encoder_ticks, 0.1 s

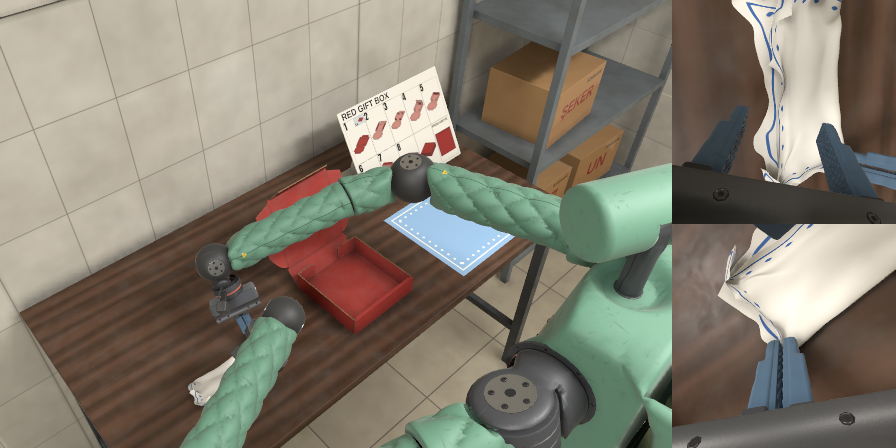R joints 87 -6 -103 64 -61 89 -87, 714 294 20, -49 -3 -87, 39 89 -24, 2. L joints 73 70 -85 132 54 -89 -43, 620 362 57, 33 23 -92, 91 -32 25, 61. Torso joints 611. Base. Camera -81 777 1214, 53 -51 -68, -70 -72 0
3034,1979,875,2773,1352,3064,1062,2,2880,2840,1078,3555,2666,1032,1562,61,611,0,0,2048

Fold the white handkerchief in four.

3035,1979,876,2774,1353,3064,1063,5,2909,2789,1045,3552,2664,968,1569,58,609,0,0,2048
